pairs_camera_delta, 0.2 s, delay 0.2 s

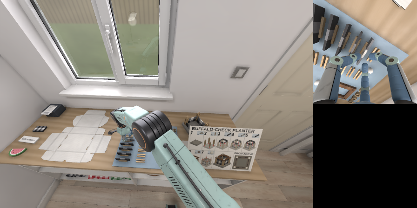R -222 245 787, 0 72 69, 5 -69 72, 24, tips 0 -20 147, 17 10 146, -17 10 147. Base. Camera 790, 0 -73 -69

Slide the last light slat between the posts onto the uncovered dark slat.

position x=+0 y=+15 z=+16 grip=+1 thumb thumb_x=+0 thumb_y=+0 thumb_z=+0 index index_x=+0 index_y=+0 index_z=-1 middle middle_x=+0 middle_y=+0 middle_z=+0 | base forward=+0 left=+0 turn_left=+0.0
